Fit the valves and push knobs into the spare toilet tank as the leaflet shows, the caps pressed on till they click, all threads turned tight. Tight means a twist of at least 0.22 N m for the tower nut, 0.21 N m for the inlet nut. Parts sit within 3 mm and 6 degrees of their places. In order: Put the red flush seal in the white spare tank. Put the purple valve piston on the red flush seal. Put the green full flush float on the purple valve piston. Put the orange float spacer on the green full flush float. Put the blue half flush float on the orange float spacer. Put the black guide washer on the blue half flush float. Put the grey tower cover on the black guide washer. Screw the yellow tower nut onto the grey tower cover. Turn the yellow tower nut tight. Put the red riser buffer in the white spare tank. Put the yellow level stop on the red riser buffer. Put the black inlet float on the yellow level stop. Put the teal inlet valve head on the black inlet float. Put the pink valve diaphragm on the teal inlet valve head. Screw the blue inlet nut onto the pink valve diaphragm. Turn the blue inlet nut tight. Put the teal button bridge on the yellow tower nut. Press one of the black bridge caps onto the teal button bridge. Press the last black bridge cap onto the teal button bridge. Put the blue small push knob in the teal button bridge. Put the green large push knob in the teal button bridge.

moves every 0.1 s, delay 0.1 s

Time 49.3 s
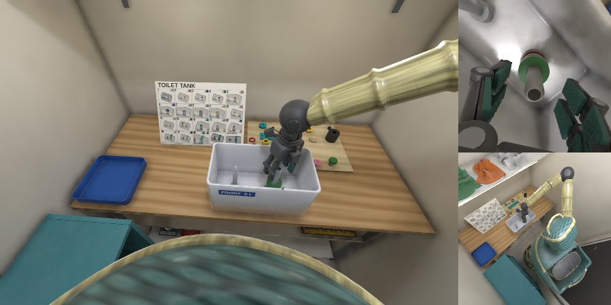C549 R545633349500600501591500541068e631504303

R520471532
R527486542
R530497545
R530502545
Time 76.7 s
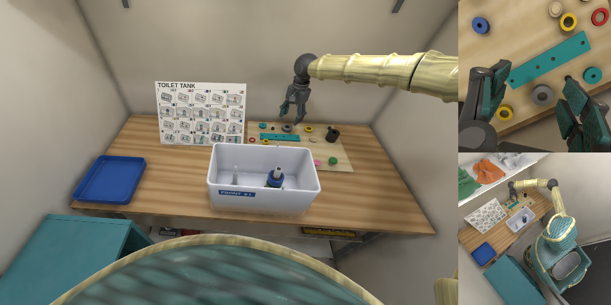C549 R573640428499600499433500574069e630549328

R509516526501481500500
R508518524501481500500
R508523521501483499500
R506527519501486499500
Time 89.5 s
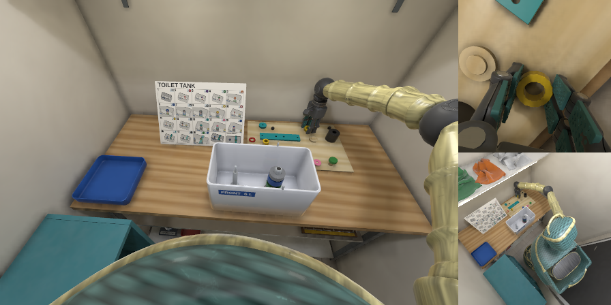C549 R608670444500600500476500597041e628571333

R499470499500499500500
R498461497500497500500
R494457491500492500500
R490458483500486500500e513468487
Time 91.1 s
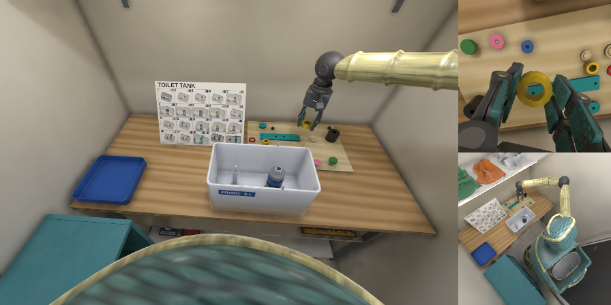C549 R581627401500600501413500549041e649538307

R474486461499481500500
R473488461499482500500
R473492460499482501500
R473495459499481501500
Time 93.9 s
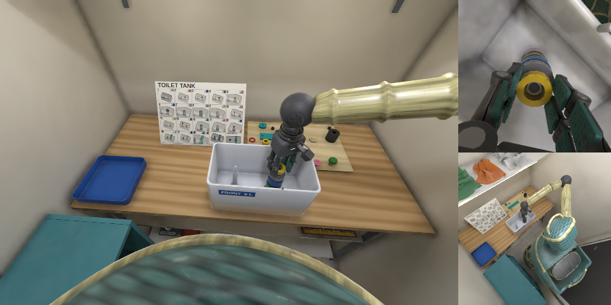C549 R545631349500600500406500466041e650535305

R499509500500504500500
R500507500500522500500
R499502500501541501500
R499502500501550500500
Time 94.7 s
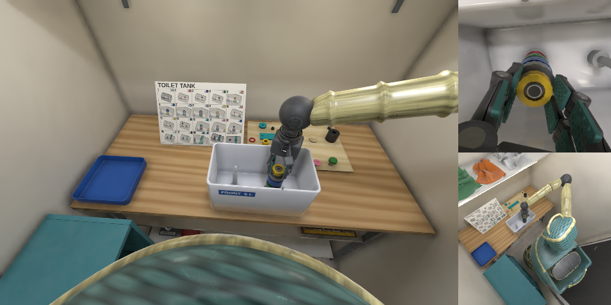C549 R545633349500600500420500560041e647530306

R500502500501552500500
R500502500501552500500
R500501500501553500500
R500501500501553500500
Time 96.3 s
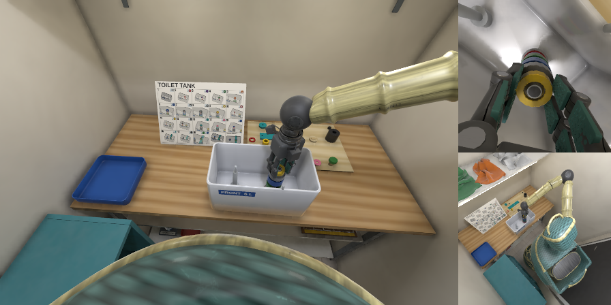C549 R545633349499600500599501515041e637512304

R500501499500552499500
R500501499500552499500
R500501500500553499500
R500501500500553499500
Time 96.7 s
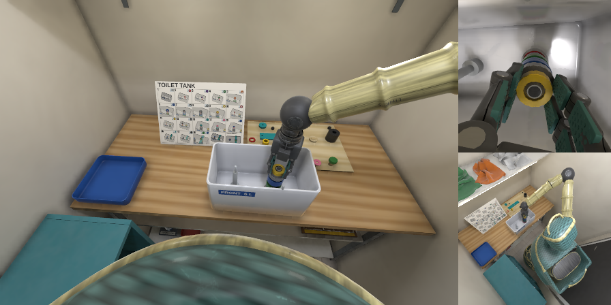C549 R545634349499600500581501441041e631505303

R500501500500552499500
R500501500500552500500
R500501500500549500500
R500500500500531499500
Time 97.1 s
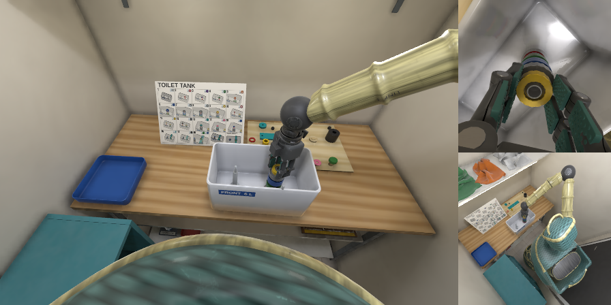C549 R545634349499600500516500401041e622496303

hold
hold
R500500500500500500500
R500500500500500500510
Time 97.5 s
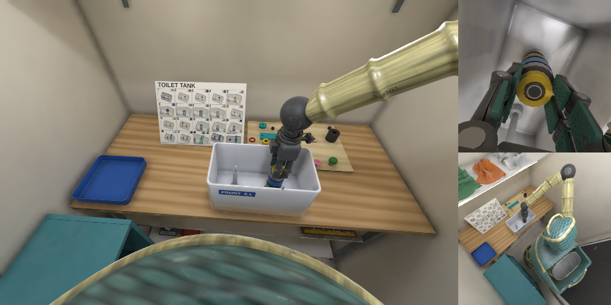C549 R545634349500600500498500400041e620494302

hold
hold
hold
R499500500500496500500
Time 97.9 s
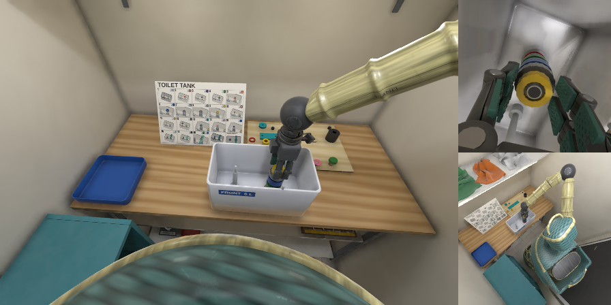C549 R545634349500600500498500400051e620495302

R499500500500478500500
R500500500500459500500
R501501500500450500500
R500501500500448500500e521525504
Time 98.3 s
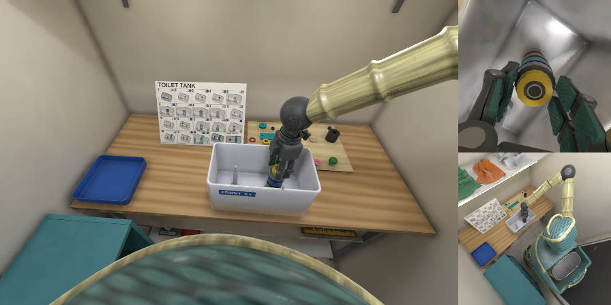C549 R545634349500600500539501408051e627501303

R498500500500448500500
R499500500500448500500
R500500500500448499500
R500500500500448500500
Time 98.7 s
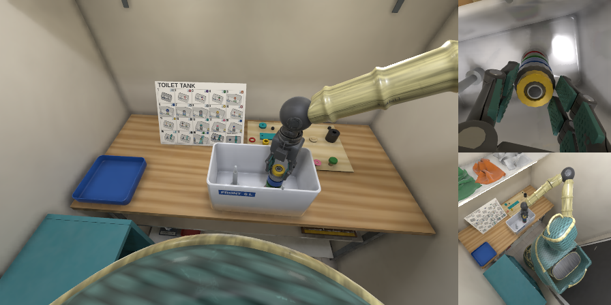C549 R545634349500600500592500461051e634509304

R499500500499448500500
R499500500500448500500
R499500500500448500500e512518502
R500500499500448500500
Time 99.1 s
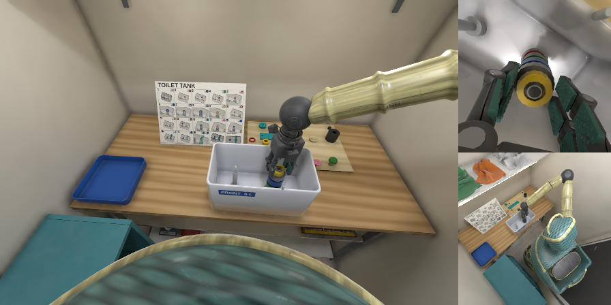C549 R545634349500600500593500538051e640517305

R500500500500448500500
R499500500500447500500
R499500500500448500500
R500500500500448500500e508514500
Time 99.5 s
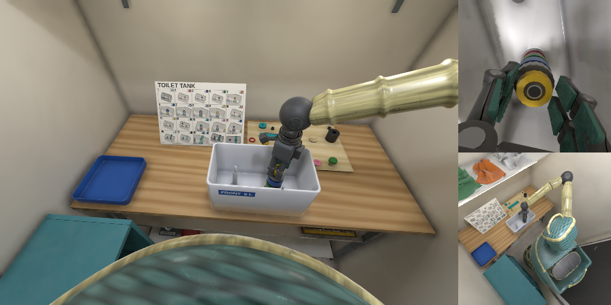C549 R545634349500600500548500588051e642522305

R500500500499448500500
R500500500499448500500
R499500500500448500500
R499500499500448500500e506513501
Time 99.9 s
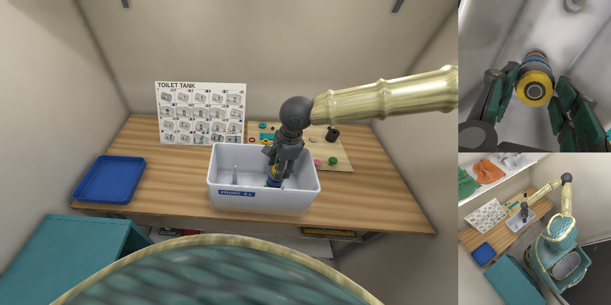C549 R545634349500600500463500593051e646528305

R500500499500448500500
R500500500500448500500
R499500500500448500500
R499499500500447500500
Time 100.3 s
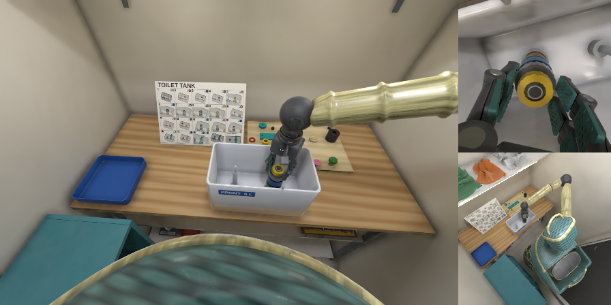C549 R545634349500600500413500549051e648532306

R499500500500448500500e505511501
R500501500500452500500
R500500500500469500500
hold
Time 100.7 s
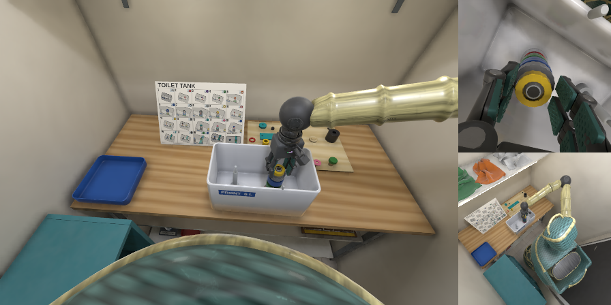C549 R545634349500600500403500476051e649536306

hold
R500500500500500500480
hold
hold
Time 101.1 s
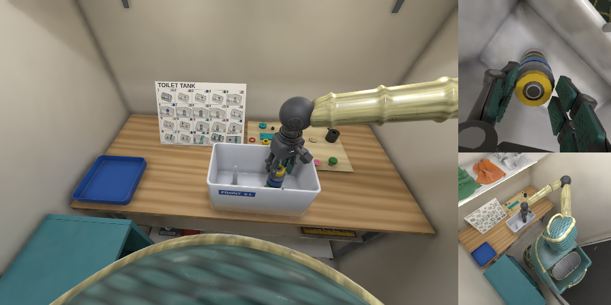C549 R545634349500600500406500465045e650536306

hold
R499500500500504500500
R499500500500522500500
R499500500500541500500
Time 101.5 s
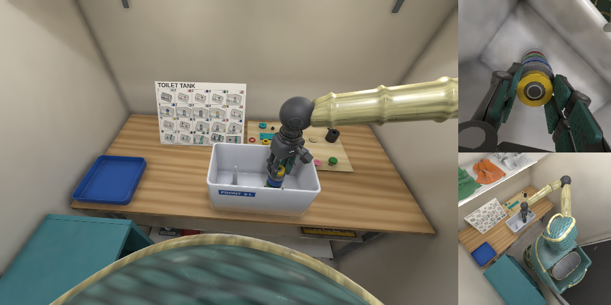C549 R545634349500600500405500468040e650536306

R499500500500551500500e496493500
R499500500500552500500
R499500500500552500500
R499500500500552500500
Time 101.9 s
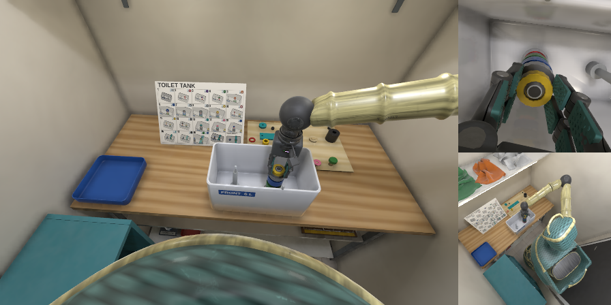C549 R545634349500600500406500535040e648532306

R499500500500552500500e497491499
R499500500500552500500
R499500500500553500500
R499500500501553500500
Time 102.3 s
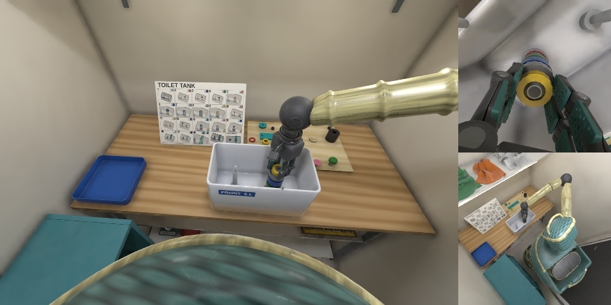C549 R545634349500600500467500594040e645527305

R499500500501552500500
R500500500500552500500e494489499
R500500500500552500500
R500500500500552499500
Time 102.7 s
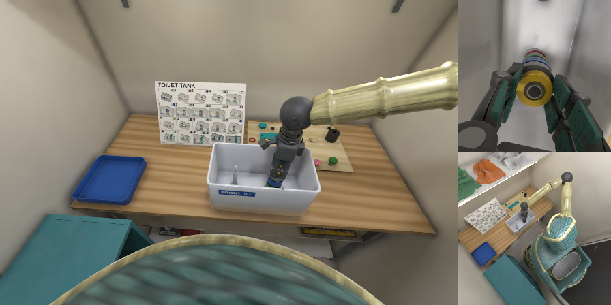C549 R545634349499600500543500590040e643521305

R500500500500552499500e492487500
R500500500500552499500
R500500499500553499500
R500500500501553499500
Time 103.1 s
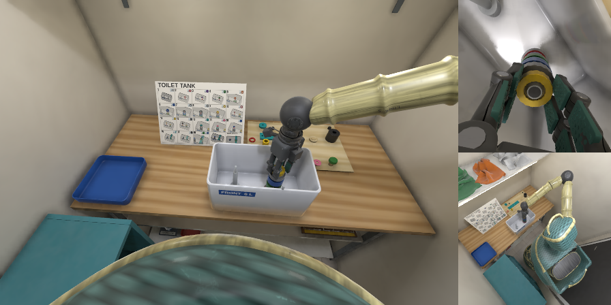C549 R545634349499600500590501543040e640518305

R500500500500552499500
R500500500500552499500
R500500500500552499500e486483499
R500499500500552499500
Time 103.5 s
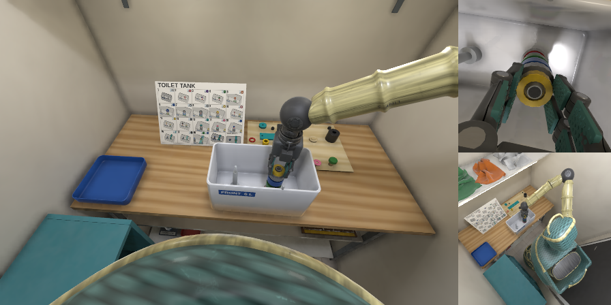C549 R545634349499600500591501458040e633508304

R500499500500552499500
R500499500500552499500
R500499500500552499500
R500499500500549500500
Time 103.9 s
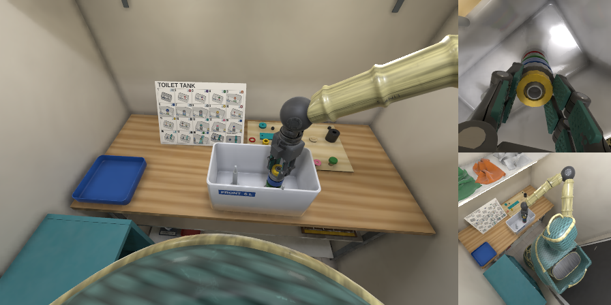C549 R545634349499600500544500410040e628502303

R500499500500531499500
R500499500500511499500
hold
R500499500500500500500
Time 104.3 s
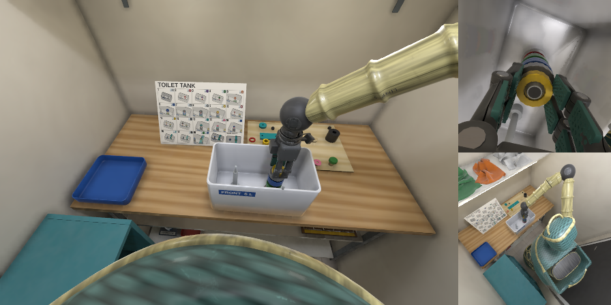C549 R545634349500600500499500400040e621496303

R500499500500500500510
hold
hold
hold
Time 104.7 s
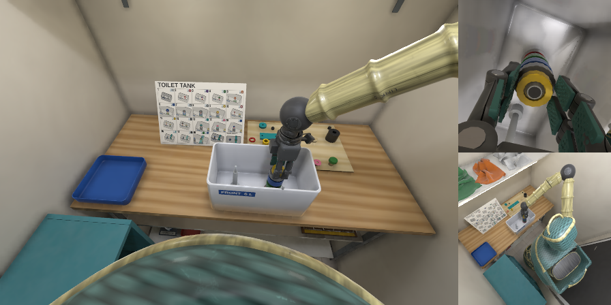C549 R545634349500600500498500400050e621496303

R500500500500496500500
R499500500500478500500
R499500500500459500500
R500501500499450500500e524523503
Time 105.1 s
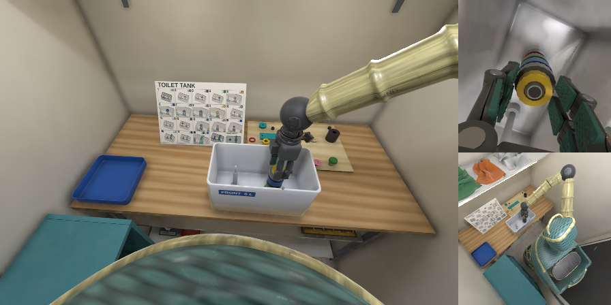C549 R545634349500600500512500401050e623497303

R501501500499448500500
R500500500500448500500
R499500500501448500500
R499500499500448500500
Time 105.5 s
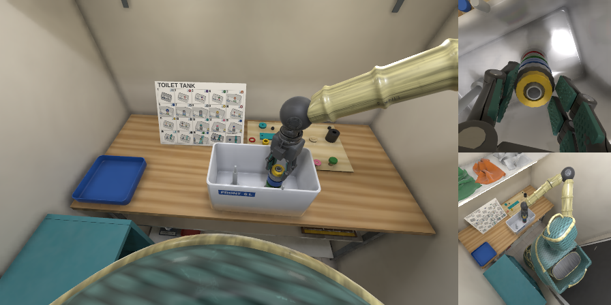C549 R545634349500600500583500444050e634509304

R499500500500448500500
R499500500500448500500e513519502
R500500500500448500500
R500500500500448500500
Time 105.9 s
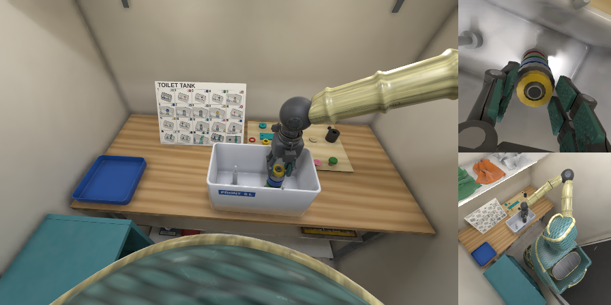C549 R545634349500600500600500509050e638514305

R499500500500448500500
R499500500500448500500
R499501500500448500500
R500500499500448500500e508516501
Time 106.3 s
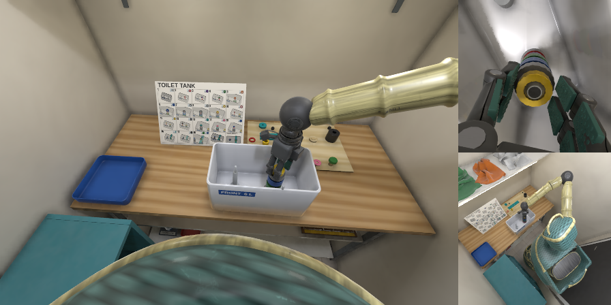C549 R545634349500600500564500577050e642521305

R500500499500448500500
R500500500500448500500
R499500500500447499500
R499500500500448499500
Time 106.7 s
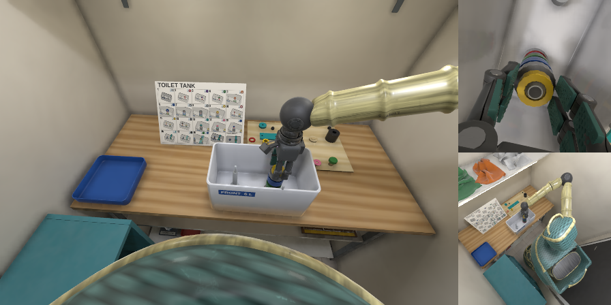C549 R545634349499600500492500600050e645526305

R499500500499448500500e506513501
R500500500499448500500
R500500500500448500500
R499500500500448500500
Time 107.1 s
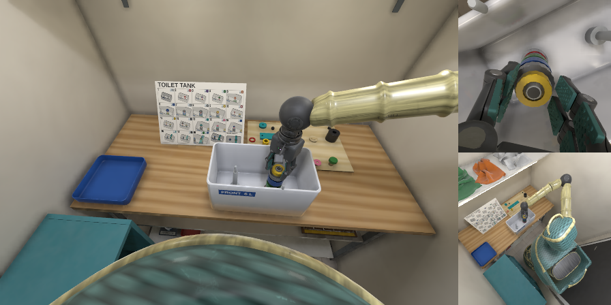C549 R545634349500600500424500565050e647531306

R499500500500448500500
R500500500500448500500e505512501
R500500500500451500500
R500500500500469500500
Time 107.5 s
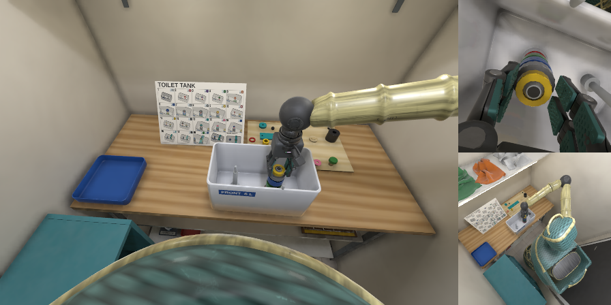C549 R545634349500600500401500484050e650536306

hold
hold
R499500500500500500481
hold
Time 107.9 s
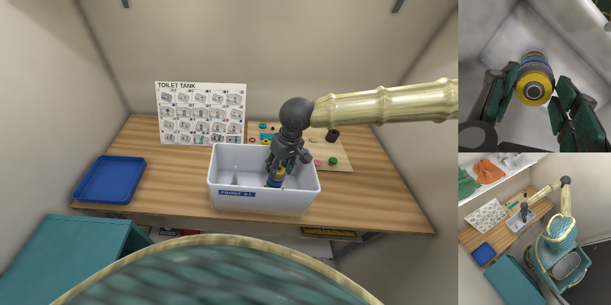C549 R545634349500600500406500466050e650537306

hold
R499500499
R499500499500504500500
R499500499500522500500
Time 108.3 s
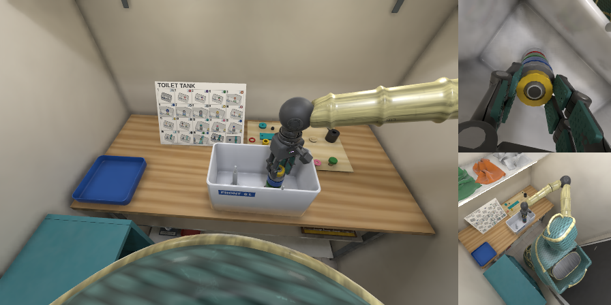C549 R545634349500600500406500466041e650536306

R499500499500541500500
R499500499500551500500
R499500499500553500500e496493500
R499500499500553500500
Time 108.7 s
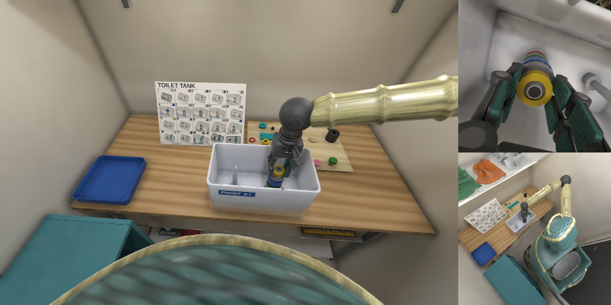C549 R545634349500600500401500515041e648534306

R499500499500553500500
R499500499500553500500
R499500499500553500500
R499500499500553500500e495491500
